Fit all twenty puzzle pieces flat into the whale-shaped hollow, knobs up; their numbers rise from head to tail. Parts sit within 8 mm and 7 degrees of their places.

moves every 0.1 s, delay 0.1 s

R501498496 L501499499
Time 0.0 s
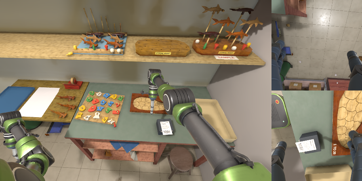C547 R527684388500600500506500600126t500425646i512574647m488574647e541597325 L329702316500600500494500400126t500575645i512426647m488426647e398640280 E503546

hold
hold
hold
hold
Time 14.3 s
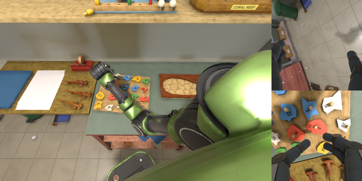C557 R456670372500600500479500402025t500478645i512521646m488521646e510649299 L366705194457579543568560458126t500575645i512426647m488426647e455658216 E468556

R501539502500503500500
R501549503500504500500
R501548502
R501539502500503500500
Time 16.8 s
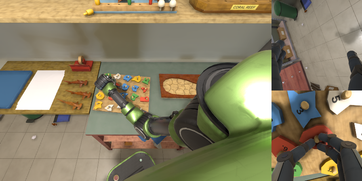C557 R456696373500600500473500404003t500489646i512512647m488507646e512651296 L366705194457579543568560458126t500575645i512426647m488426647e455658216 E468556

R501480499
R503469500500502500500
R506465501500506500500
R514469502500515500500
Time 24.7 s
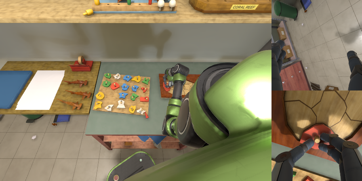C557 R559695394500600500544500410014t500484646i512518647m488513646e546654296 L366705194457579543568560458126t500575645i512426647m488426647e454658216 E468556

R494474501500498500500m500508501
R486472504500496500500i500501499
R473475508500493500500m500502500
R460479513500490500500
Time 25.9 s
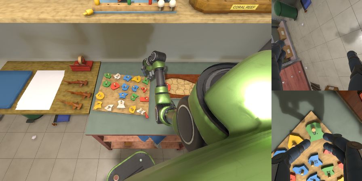C557 R512686410500600499575499434026t500478646i512521646m488521647e535647313 L366705194457579543568560458126t500575645i512426647m488426647e455658216 E468556

R450515515501490501500
R464512510501493501500
R479507506
hold
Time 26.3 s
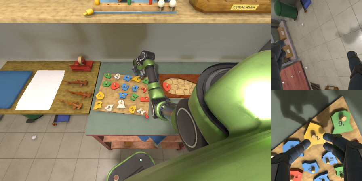C557 R501690413500600500580500440026t500478646i512521646m488521647e530644318 L366705193457579543568560458126t500575645i512426647m488426647e455658216 E468556

hold
hold
hold
R500504499t500505500i500496500m500496500
R500510499500499499500m500495500
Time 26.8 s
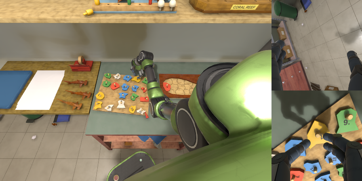C557 R500690414500600500580500441025t500479646i512521646m488520647e530644319 L366705194457579543568560458126t500575645i512426647m488426647e455658216 E468556

R500514499t500506500i500495500m500495500
R501515499t500506500i500495500m500495500
R501512499t500506500i500495500m500495500
R501509499t500506500i500495500m500495500
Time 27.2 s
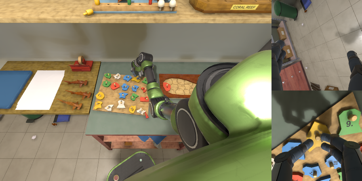C557 R500695414501600500581500441011t500486646i512515646m488514647e530644318 L366705194457579543568560458126t500575645i512426647m488426647e455658216 E468556

Rt500506500i500495500m500495500
Rt500506500i500495500m500495500
Rt500500499i500501500m500495500
Rm500495500
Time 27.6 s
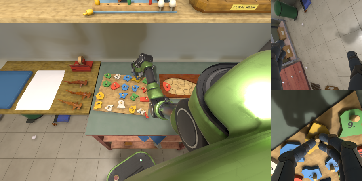C557 R500696414501600500581500441004t500490646i512513647m488509647e530644318 L366705194457579543568560458126t500575645i512426647m488426647e455658216 E468556

Rt500504499i500497499m500499500
Rt500506499i500495499m500499499
hold
Rt500504499m500500499
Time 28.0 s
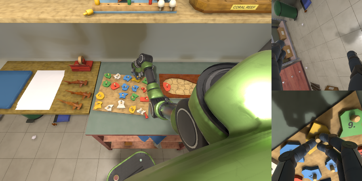C557 R500696414501600500581500441001t500491646i512514647m488506646e530644318 L366705194457579543568560458126t500575645i512426647m488426647e455658216 E468556

R500498499
R500490499
R501480499
R503470499
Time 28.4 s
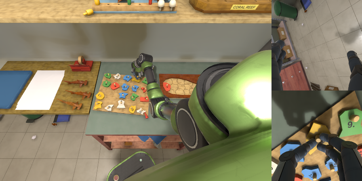C557 R500693413501600500581500441001t500492646i512514648m488507646e530644318 L366705193457579543568560458126t500575645i512426647m488426647e455658216 E468556

R508466498500501500500
R520468497500502500500
R536474496500503500500
R555481495
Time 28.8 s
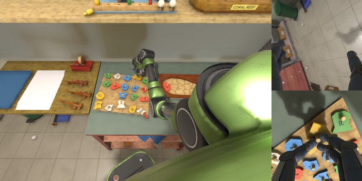C557 R505685413501600500580500440001t500492646i512514648m488507646e532644318 L366705194457579543568560458126t500575645i512426647m488426647e455658216 E468556

R570486493499503499500
R580490492499503499500
R586493491499503498500
R588497491499503498500
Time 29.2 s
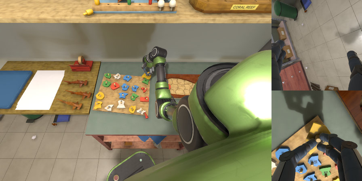C557 R527681411501600500578499438001t500492646i512514648m488507646e539646317 L366705194457579543568560458126t500575645i512426647m488426647e455658216 E468556

R589500491499503498500
R584504491499504498500
R578507492499504498500
R564512493500504499500
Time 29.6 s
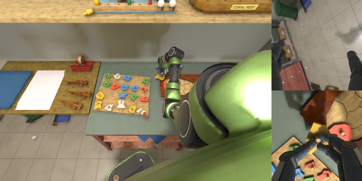C557 R556682409503600498575497434001t500492646i512514648m488507646e548646316 L366705194457579543568560458126t500575645i512426647m488426647e454658216 E468556

R549516495500503499500
R530521496
R516522498
R506517498500501499500
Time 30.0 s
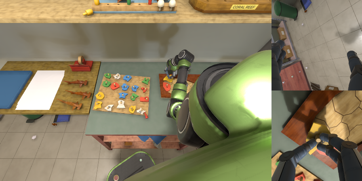C557 R565688408503600498574496433001t500492646i512514648m488507646e552645315 L366705194457579543568560458126t500575645i512426647m488426647e454658216 E468556

R502510499
R500504499
hold
hold
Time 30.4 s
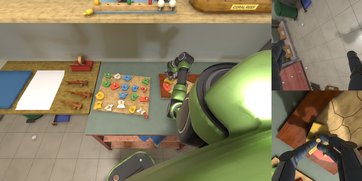C557 R566691408504600498574496432001t500492646i512514648m488507646e552645315 L366705194457579543568560458126t500575645i512426647m488426647e454658216 E468556

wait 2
R499500499499500500500
R499501500497501500500
R499503500
R499504500
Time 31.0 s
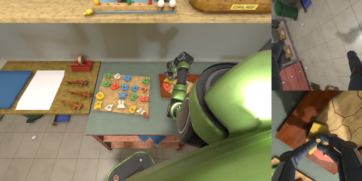C557 R566691408504600496573494432001t500492646i512514648m488507646e552645316 L366705194457579543568560458126t500575645i512426647m488426647e454658216 E468556

R499506499
R500506499
R500506499500499500500
R500507499
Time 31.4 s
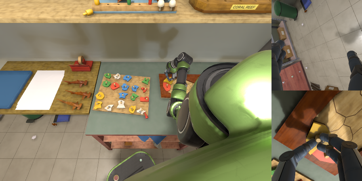C557 R566693408504600495573494432001t500492646i512514648m488507646e552645316 L366705194457579543568560458126t500575645i512426647m488426647e454658216 E468556

R499507499
R499506499501499501500
R500504498503499503500
R501502498505499504500
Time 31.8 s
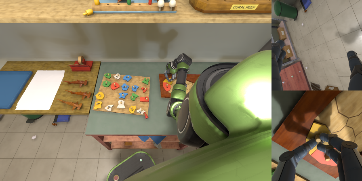C557 R565695408503600496574495433001t500492646i512514648m488507646e552645316 L366705194457579543568560458126t500575645i512426647m488426647e454658216 E468556

R501500498505500504500
hold
hold
hold
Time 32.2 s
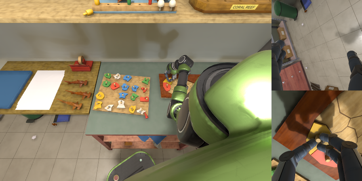C557 R566695408500600500574500433001t500492646i512514648m488507646e553646314 L366705194457579543568560458126t500575645i512426647m488426647e454658216 E468556

hold
Rt500501499i500497499
Rt500499500i500499500
R500500499500499500500t500498500i500502500m500502500
Rt500497500i500503500m500503500
R500500499t500496500i500504500m500505500
R500498499t500491500i500507500m500509501
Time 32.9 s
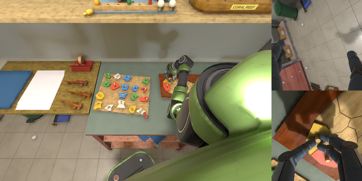C557 R566696408500600500574500433006t500489646i512516648m488508646e553646314 L366705194457579543568560458126t500575645i512426647m488426647e454658216 E468556

R500489499t500489500i500508500m500511501
R499480498i500504499m500509501
R492473495500498500500i500501499m500506500
R481472491500496500500i500499499
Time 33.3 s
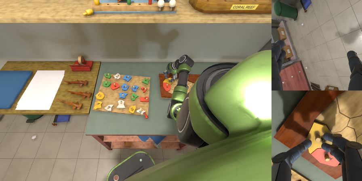C557 R565692408500600500575500434026t500478646i512522647m488520647e553646314 L366705194457579543568560458126t500575645i512426647m488426647e454658216 E468556

R465475485500492500500
R450480479500488500500
R435485473500484500500
R425489468500480500500
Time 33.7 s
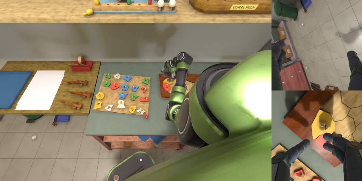C557 R555685404500600501580500440026t500477646i512522647m488521646e548649310 L366705194457579543568560458126t500575645i512426647m488426647e454658216 E468556

R420493466500478500500
R417496465499476500500
R417498465499475500500
R416498464499475500500
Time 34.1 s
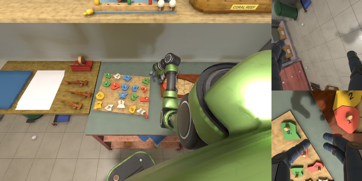C557 R531683394501600501592500460026t500477646i512522647m488521646e540652303 L366705194457579543568560458126t500575645i512426647m488426647e455658216 E468556

R416499464500474501500
R416500464500474501500
R417504465500474501500
R418508465499474501500
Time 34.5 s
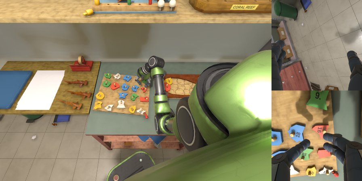C557 R505683383501600501599499486026t500477646i512522647m488521646e534653299 L366705194457579543568560458126t500575645i512426647m488426647e455658216 E468556

R423513467499475501500
R430516470499478501500
R445515476500483501500
R460513482500488501500
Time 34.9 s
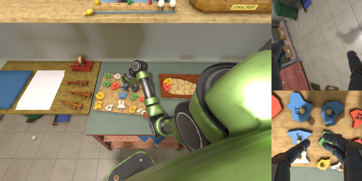C557 R481687374501600500599499512026t500477646i512522647m488521646e528653298 L366705194457579543568560458126t500575645i512426647m488426647e455658216 E468556

R476508489500493501500
hold
hold
R499500499500499500500
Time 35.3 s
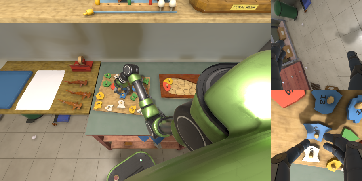C557 R473690370500600500598500520026t500477646i512522647m488521646e526653297 L366705194457579543568560458126t500575645i512426647m488426647e455658216 E468556

hold
R501499499
R501500499t500505499i500496500m500496500
R502504499t500506499i500495500
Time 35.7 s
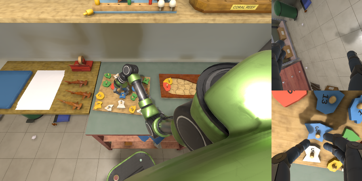C557 R473690370500600500598500521025t500478646i512521647m488520646e526653297 L366705194457579543568560458126t500575645i512426647m488426647e455658216 E468556

R503510498t500506500i500495500m500496500
R503514498t500505500i500495500m500495500
R502515498t500504500i500495500
R501512499t500505500i500495500m500495500
